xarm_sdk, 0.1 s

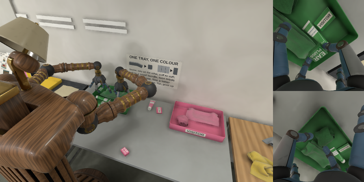R 738 -134 948, 4 0 -100, -3 100 0, 53, tips 0 -37 179, 145 0 159, 0 36 179, -143 0 160. L 790 135 929, 2 3 -100, -100 1 -2, 55, tips 0 31 179, 116 0 177, 0 -43 181, -128 0 172. Base. Camera -353 -674 1908, 76 27 -60, 33 -94 -1
right.set_servo_cartesian([737.7, -134.0, 947.8, -179.9, 2.1, -178.5])
right.set_gripper_position(231)
right.move_thumb(0.0, -36.6, 178.7)
right.move_index(144.9, -0.2, 158.6)
right.move_middle(-0.2, 36.1, 178.8)
right.move_ring(-142.9, 0.0, 160.4)
left.set_servo_cartesian([790.3, 134.9, 928.5, -179.1, 1.8, -90.8])
left.set_gripper_position(238)
left.move_thumb(0.0, 31.3, 179.3)
left.move_index(115.9, 0.1, 176.6)
left.move_middle(0.4, -43.1, 181.2)
left.move_ring(-127.8, -0.4, 171.9)
base.move(0.0, 0.0, 0.0)

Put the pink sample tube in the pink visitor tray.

right.set_servo_cartesian([737.8, -134.9, 947.6, -180.0, 2.1, -178.5])
right.set_gripper_position(232)
right.move_thumb(0.0, -36.8, 178.7)
right.move_index(146.3, -0.2, 157.9)
right.move_middle(-0.2, 36.5, 179.0)
right.move_ring(-146.7, 0.0, 156.7)
left.set_servo_cartesian([790.6, 134.1, 928.6, -179.1, 1.8, -90.8])
left.set_gripper_position(172)
left.move_thumb(0.0, 22.5, 176.1)
left.move_index(115.5, 0.0, 176.8)
left.move_middle(0.3, -29.5, 176.9)
left.move_ring(-127.5, -0.4, 172.3)
base.move(-1.0, -47.0, -0.1)
